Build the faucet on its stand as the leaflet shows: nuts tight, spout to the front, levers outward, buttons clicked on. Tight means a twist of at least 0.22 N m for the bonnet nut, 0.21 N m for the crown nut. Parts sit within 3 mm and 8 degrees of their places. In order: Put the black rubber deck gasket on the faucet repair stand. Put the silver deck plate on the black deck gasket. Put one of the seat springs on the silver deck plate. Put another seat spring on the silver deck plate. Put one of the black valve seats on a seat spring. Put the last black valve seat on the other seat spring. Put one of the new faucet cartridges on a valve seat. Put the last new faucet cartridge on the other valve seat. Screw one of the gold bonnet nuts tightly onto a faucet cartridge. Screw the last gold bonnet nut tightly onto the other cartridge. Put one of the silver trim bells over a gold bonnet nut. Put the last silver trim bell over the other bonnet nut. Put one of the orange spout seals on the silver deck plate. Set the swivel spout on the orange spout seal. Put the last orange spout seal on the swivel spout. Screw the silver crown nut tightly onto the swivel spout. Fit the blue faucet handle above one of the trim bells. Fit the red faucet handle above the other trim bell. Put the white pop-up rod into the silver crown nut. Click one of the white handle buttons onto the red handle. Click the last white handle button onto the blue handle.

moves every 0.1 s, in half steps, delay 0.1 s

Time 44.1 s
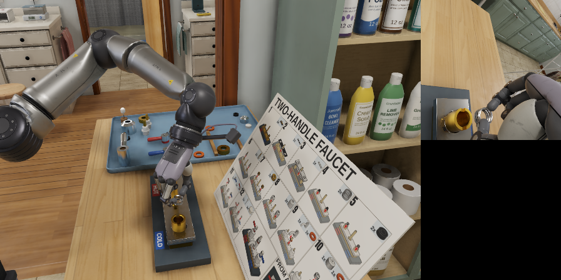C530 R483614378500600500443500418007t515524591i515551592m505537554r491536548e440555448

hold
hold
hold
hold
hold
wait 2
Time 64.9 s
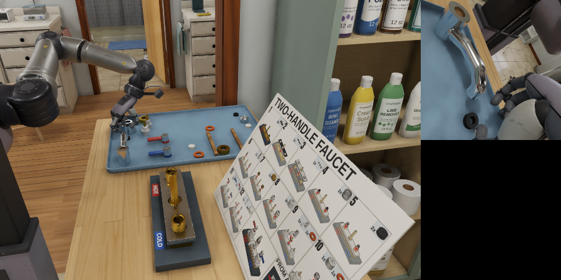C530 R431633490500600499424500435018t514518591i514561591m505537562r492534556e376570514

hold
hold
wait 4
R499498496
hold
hold
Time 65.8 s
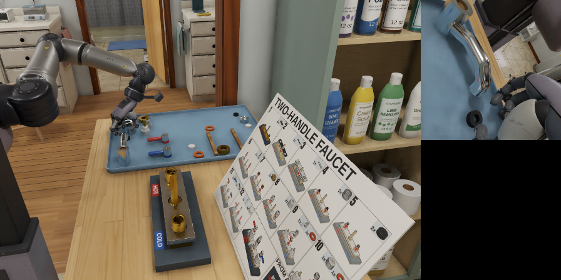C530 R430634490500600500424500435018t514518591i514561591m505537562r492534556e376570514

R499498499
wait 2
R499510501
R499520501
R499528501
R499528501
R497522500
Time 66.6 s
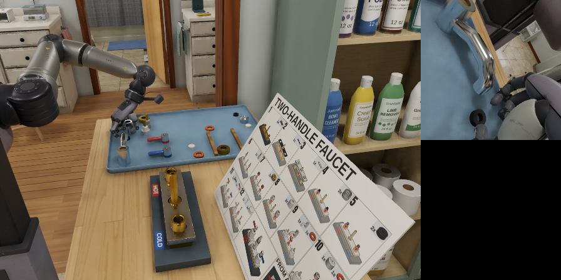C530 R431637490500600500424500435018t514518591i514561591m505537562r492534556e377572515

hold
hold
R499500499
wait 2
Rt500505500i500495500
hold
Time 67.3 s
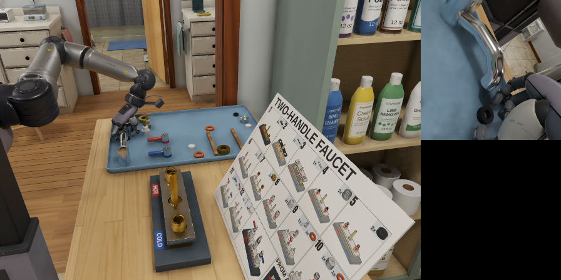C530 R430639490500600500424500435018t514518591i514561591m505537562r492534556e377573515

Ri500495500
Ri501495500
Ri501495500
Rt501502500i501495500
Rt500503500i500495500
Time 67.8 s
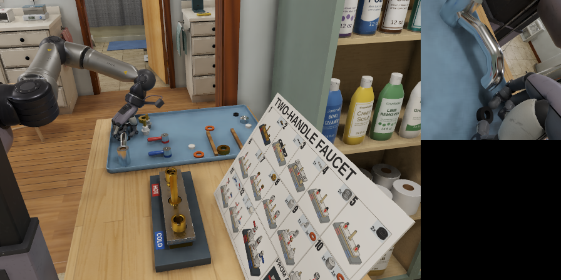C530 R430639490500600500424500435009t514523591i515553592m505537562r492534556e377573515

Rt500500499i500499499
Rt500502498i500497498m500500499r500500498
Rm500500497
R499492499t501504499i501496499r500500497
R499476499m500500497
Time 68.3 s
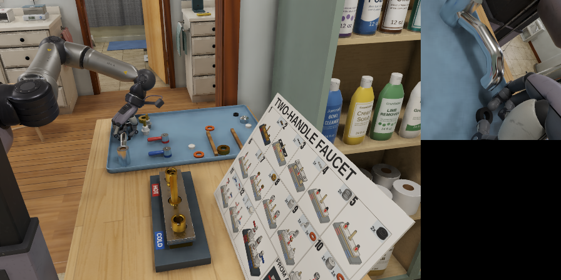C530 R430639491500600500424500435007t514524590i515552591m505537560r492534554e377573515

R500450497t500504499m500500497r500500498
R500418494i500495498r500500498e496446484
R514406471t500505498m500500497r500500498e514428479
R537412434
R561436398i501495498m500500498r500501498
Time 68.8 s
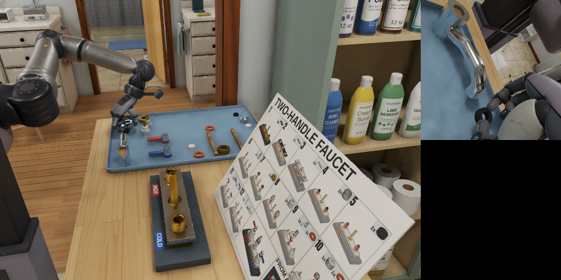C530 R431627489500600500424500435007t514524591i515551592m505537556r492534551e378563513

R578460372
R585478358
R588486353
R588490350
R589492348
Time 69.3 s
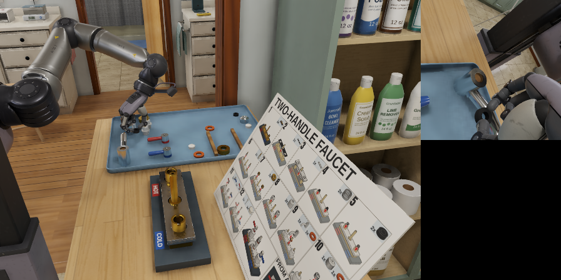C530 R447620465500600501424500435007t514524591i515551592m506537555r492535549e400557510

R589492348
R589492348
R588492353
R585494355
R575496372
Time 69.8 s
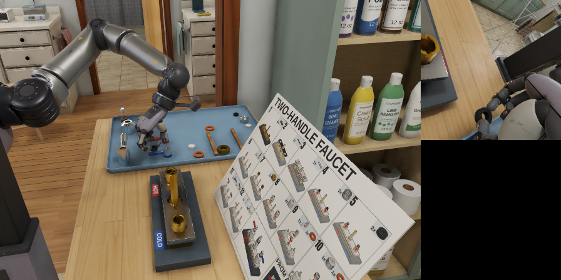C530 R464619437499600501424500435007t514524591i515551592m506537555r492535549e427558498

R562500395
R543502428
R525502459
hold
hold
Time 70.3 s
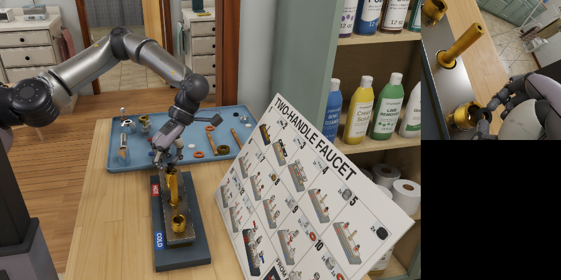C530 R474619421500600500424500435007t514524591i515551592m506537555r492535549e439561488

R499498499499500499500
hold
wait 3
R497498503
hold
hold
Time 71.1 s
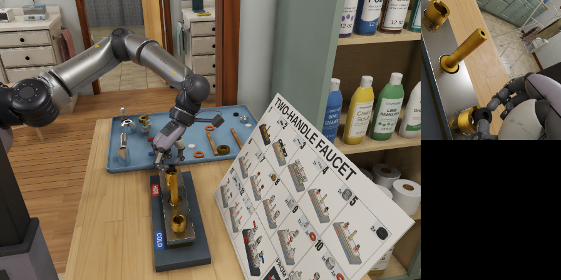C530 R475619420500600500424500435007t514524591i515551592m506537555r492535549e438561488

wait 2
R497498500500500497500
R497500500500500494500
R497500500500500492500
R496500498499500490500
R494500500499500490500
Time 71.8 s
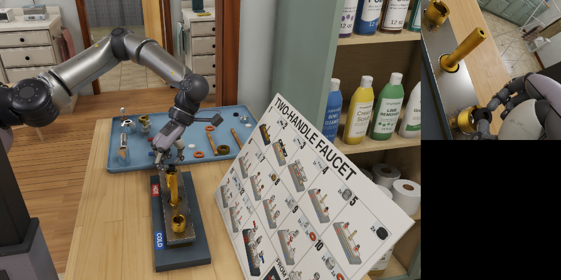C530 R475619420503600500424502435007t514524591i515551592m506537555r492535549e438561489

R494500500499500490500
R494504500500500492500
R497508500
hold
R497504500500500497500
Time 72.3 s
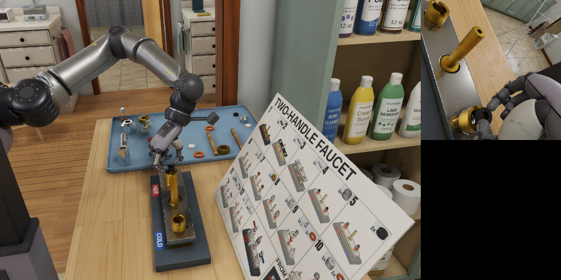C530 R474620420508600500424506435007t514524591i515551592m506537555r492535549e437560490

hold
hold
R499498501
hold
hold
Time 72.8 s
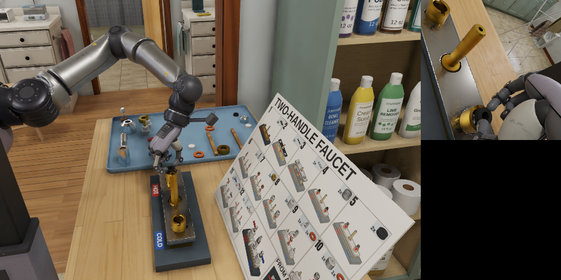C530 R474621420509600500424507435007t514524591i515551592m506537555r492535549e436560490

hold
R499500499
R499502499
R500504500
R499506501
R499506501
hold
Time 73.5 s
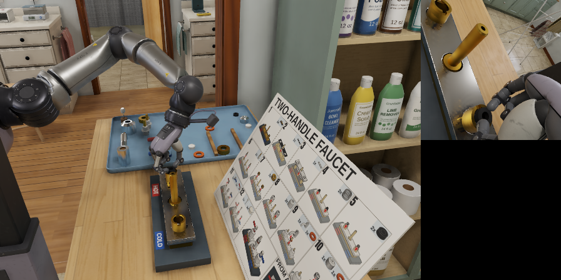C530 R475621420509600500424507435007t514524591i515551592m506537555r492535549e437560490

hold
hold
hold
R497498500
R496498498
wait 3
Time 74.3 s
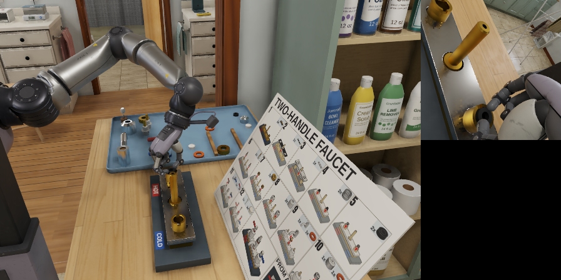C530 R474622420509600500424507435007t514524591i515551592m506537555r492535549e437561490

Rt500503498i501496498r500501499
R499498501500502500500t500501499i500499499r500500499
Rt500499500i500501500r500499500
R497496500t500497500i500502500r500499501
R497482500t500496500i500504500r500500501
R497466500t499494501i499508500m500500502r500500502
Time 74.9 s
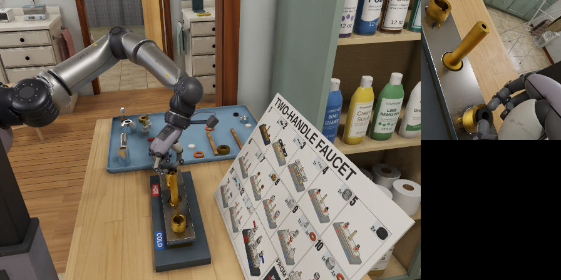C530 R474622420509600500424507436010t514522591i515552592m506537555r492534549e437561490

R497466503500498500500t500497500m500500504r500500504
Rm500500505r500499504
Rm500500505r500499504
Rm500500504
Rr500500502
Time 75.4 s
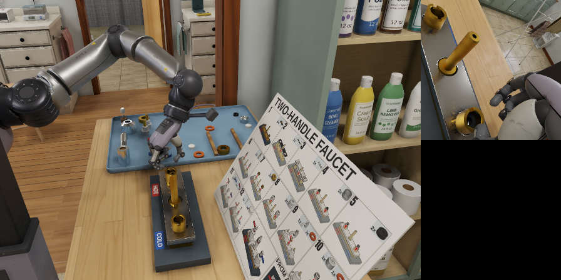C530 R474617420509600500424507435017t514518591i514560592m506536560r492534554e436560490

R497498500
R499496501500498500500i500501500
R505488517500488500500
R517480539500474500500
R532486577499450501500
R546500607499428501500
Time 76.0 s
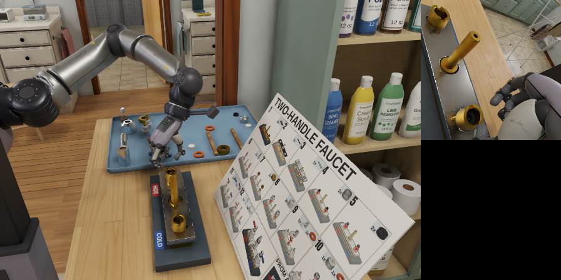C530 R476616423509600501429507430017t514519591i514561592m506536562r492534555e433558493

R556514633498412504500
R561522644498402504500
R564524650498398504500
R564524653499398501500
R564524653499398501500
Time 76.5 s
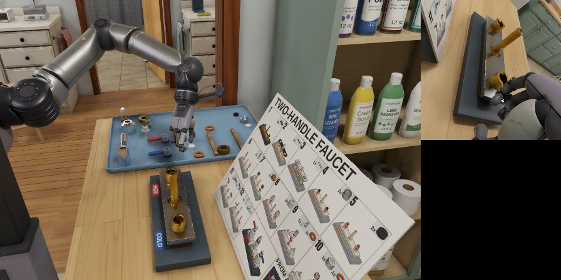C530 R487619448505600503480504402017t514519591i514561592m506536562r492534555e420556502

R564524653499398501500
R565524655499398501500
R566524653499396501500
R565524655499396501500
R565522652497396500500
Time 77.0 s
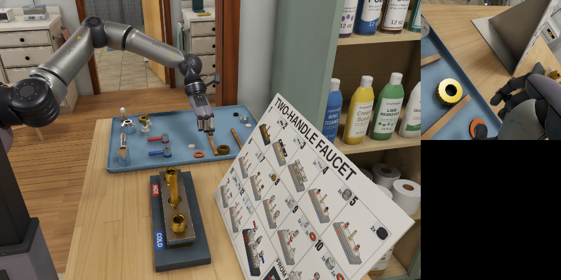C530 R499624477501600503545503411017t514519591i514561592m506536562r492534555e415556504

R565522652499398499500
R565524652499398499500
R565524652499398499500
R565524652499398499500
R564522647500400497500
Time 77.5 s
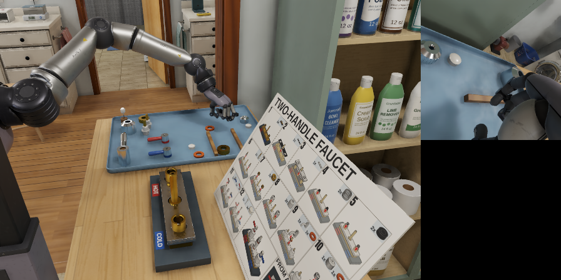C530 R513629510498600500594502466017t514519591i514561592m506536562r492534555e422557501

R559522639500406497500
R548520613500422497500
R537518582502442496500
R525512548503464497500
hold
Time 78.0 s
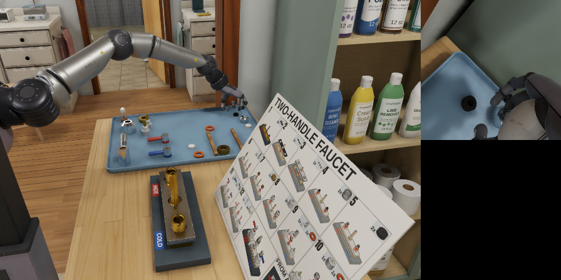C530 R521633530500600499599501512017t514519591i514561592m506536562r492534555e435565495

hold
R500498500500498500500
hold
hold
hold
R499510496
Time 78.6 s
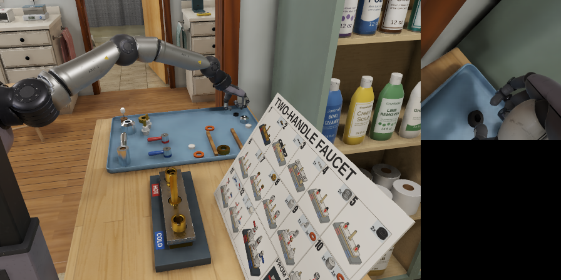C530 R522634532500600500598500518017t514519591i514561592m506536562r492534555e436567494

R500518494
R500528494
R500528497
R500520497
R499510499
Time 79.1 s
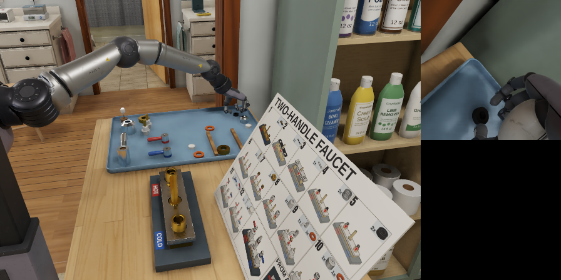C530 R523638532500600500598500517017t514519591i514561592m506536562r492534555e437569494

hold
hold
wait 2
R497498500t500505500i500495500
R496498501
Ri500495500
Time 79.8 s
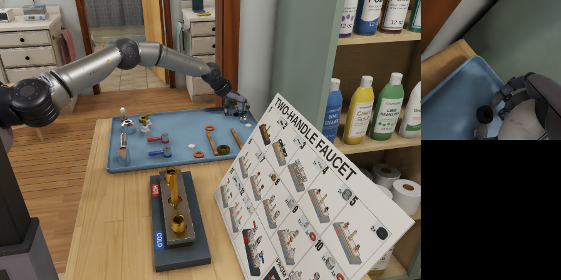C530 R523639532500600500598500517014t514521591i514559592m506536562r492534555e437569494

R496496501i501495500
R496482498i501495500
R495466491501504499500t501501500i501495500
R482454465500520500500t500498499i500499499
R469450431500540500500t500502498i500498498m500500499r500500499
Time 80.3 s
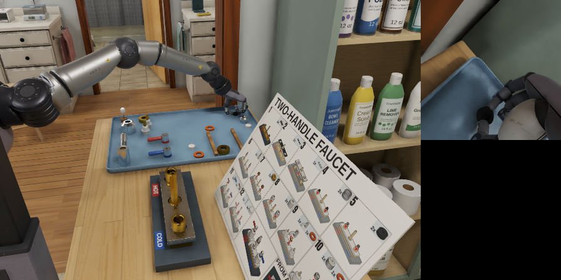C530 R522637532500600500599500517009t514523591i515552592m506536562r492534555e436566494

R454452396500560500500t500503498i500497498m500500497r500500497
R445452371500574500500t500505499
R439454356499582499500i500496499m500500497
R436456350499586499500i501496499m500500497r500500498
R435458348499588499500i501496499r500500498
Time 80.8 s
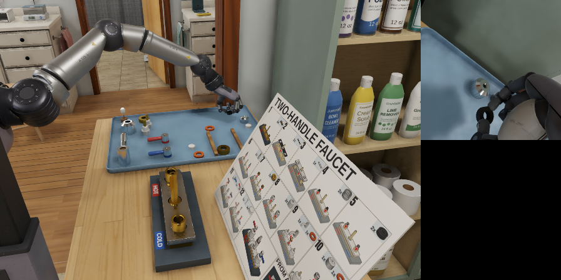C530 R514628511500600500597500477007t514524591i515551591m506537559r492534552e422554499

R435458348500588500500t501504498m500500497r500500498
R435458348500588500500r500500498
R435458348500588500500
R433458350499588501500m500501498r500501498
R435460351499588501500
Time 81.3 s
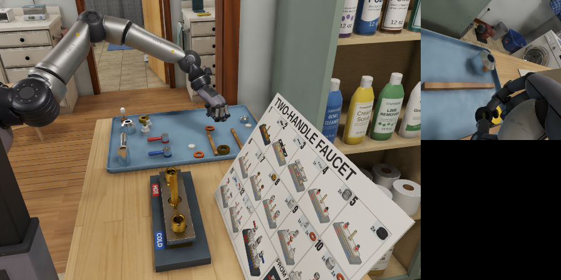C530 R502621483500600501569500428007t515524591i515552592m506537555r492534550e413551502

R435460351499586501500
R435460351497586500500
R433460350499588501500
R435460351499588501500
R435460351499588501500
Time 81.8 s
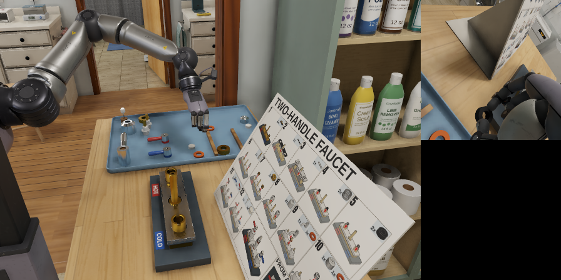C530 R490613454500600501519501402008t515524591i515552592m506538554r492535548e416551501

R435460351499586501500
R436460355499584501500
R437462363499580501500
R446468384499568501500
R458476409499554501500
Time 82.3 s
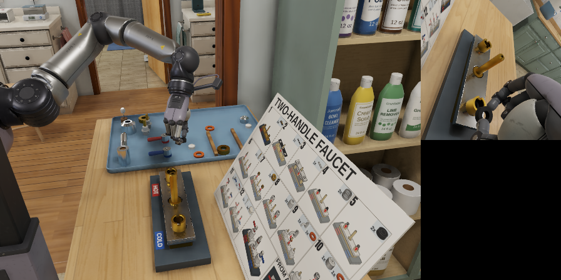C530 R479606427500600501465501406008t515524591i515552592m506538554r492535548e428552493

R473484444499534499500
hold
hold
R494498497499502501500
hold
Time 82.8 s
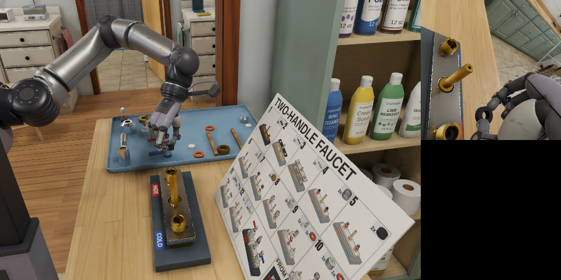C530 R475604417500600500447500415008t515524591i515552592m506538554r492535548e432553490

hold
B499500500
R499498501 B491500500
B477500500
B461500500
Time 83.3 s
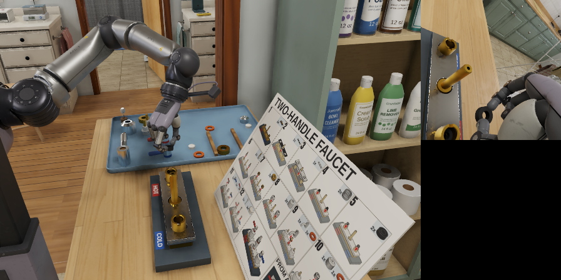C530 R475603416500600499447499415008t515524591i515552592m506538554r492535548e433553487

B449500501
B442500501
R497498497501500499500 B441500500
R497498503 B445500500
B455500500
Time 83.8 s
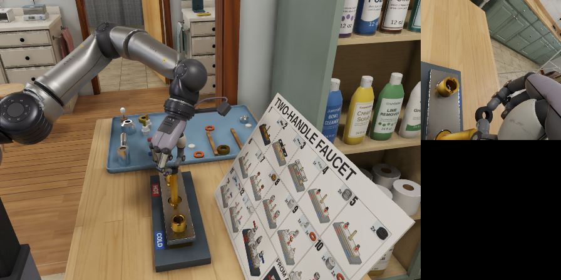C530 R481604389500600500447500415008t515524591i515552592m506538554r492535548e438553459

B469500500
B485500500
hold
hold
hold
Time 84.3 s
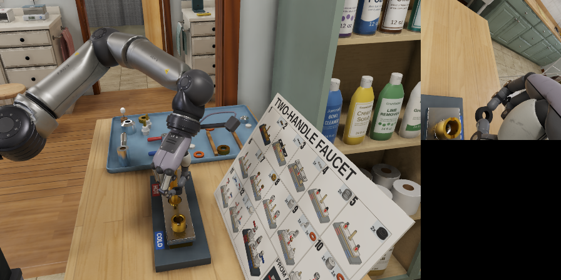C530 R483604379500600500447500415008t515524591i515552592m506538554r492535548e439553452

hold
hold
hold
hold
R499518501
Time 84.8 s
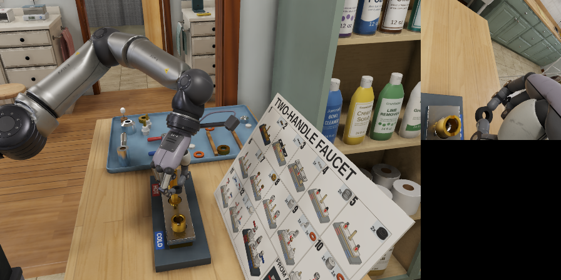C530 R483604379500600500447500415008t515524591i515552592m506538554r492535548e439553451

R499538501
R499562501
R499574501
R499572501
R497560500
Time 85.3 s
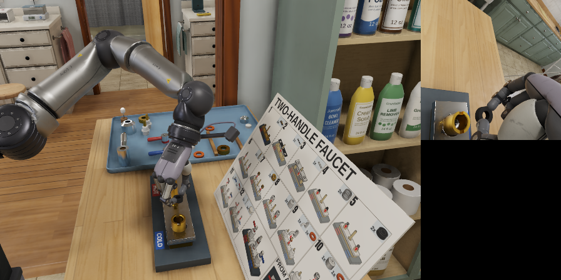C530 R483613379500600500447500415008t515524591i515552592m506538554r492535548e441556452

R497540500
hold
hold
hold
hold
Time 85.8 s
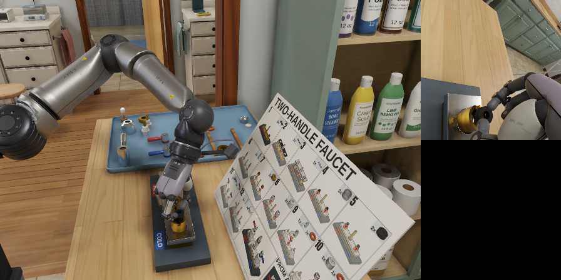C530 R483619379500600500447500415008t515524591i515552592m506538554r492535548e442557451

R497498500503500497500
R497500500504500496500
R496500498509500495500
R496500498510500493500
R496498498510500493500
R496498498510500493500
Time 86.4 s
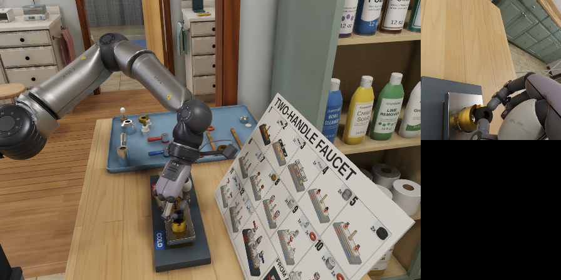C530 R483619379503600504447505415008t515524591i515552592m506538554r492535548e442555450

R496500498510500493500t500503499i501495498r500501500
R496500498510500493500
R496500498510500493500
R496500498510500493500
R496504498509500495500
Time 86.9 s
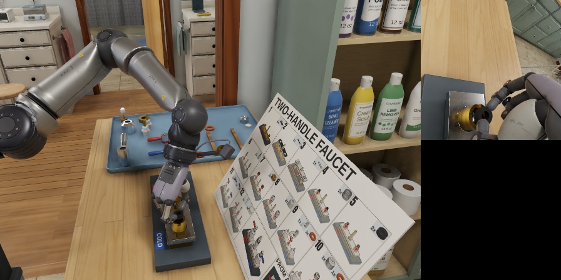C530 R482620378507599511448513416008t515524591i516551592m506538554r492536548e442553448

R497508500
hold
R499504501501500499500
hold
hold
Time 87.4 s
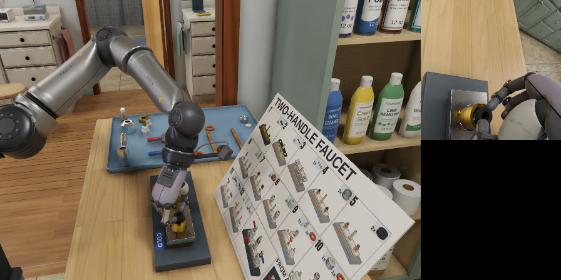C530 R482621378509599514448517416008t515524591i516551592m506538554r492536548e442552447

hold
R497500500
R497502500
R497504500
R497504500
hold
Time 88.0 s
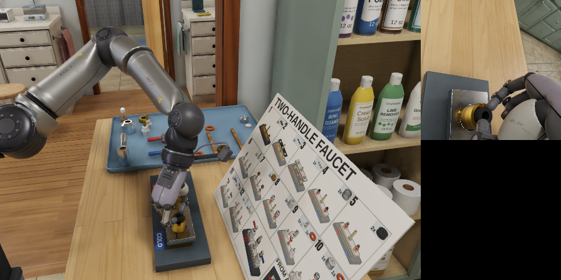C530 R482621378509599515448517416008t515524591i516551592m506538554r492536548e442552447

hold
hold
R499500501500502500500i500497498
Rt500501499i500499499
Rt500499500i500501500
R497496500t500498500i500502500
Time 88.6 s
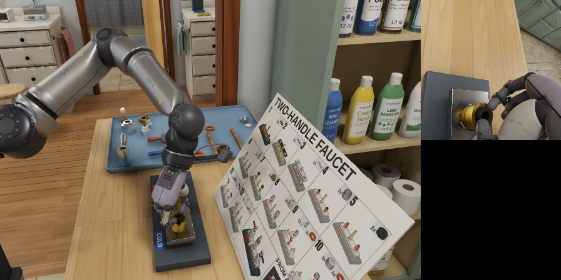C530 R482622378509599514447517417008t515524591i516551591m506538554r492536548e442552447

R497482500t500496500i500504500
R497468500t500495500i500505500
R499468501t499497500i499507500m500499504r500499503
Rm500499506r500499504
R497488500m500499506r500499505
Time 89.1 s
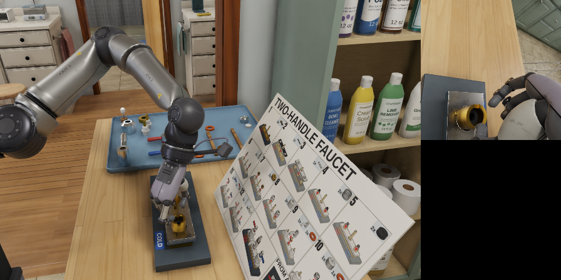C530 R482618378509599514447517417016t514519591i515559592m506537557r492535551e441551448

Rt500500499i499501500m500500505r500499504
Rr500499503
hold
R496494501r500500501
R499474501
R499450501
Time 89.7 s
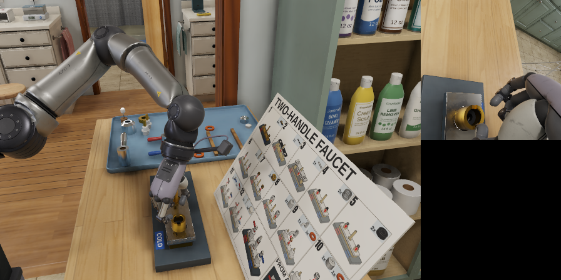C530 R482617378509599515447517417017t514519590i514560592m506537562r492534555e441551448

R499432501500498500500
R496430501
R497446500
R497468500
hold
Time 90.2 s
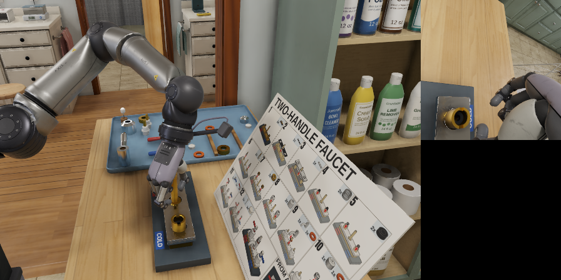C530 R482606378509599515448517416017t514519590i514560592m506537562r492534555e439549448

hold
hold
hold
B504500500
B516500500
B533500500
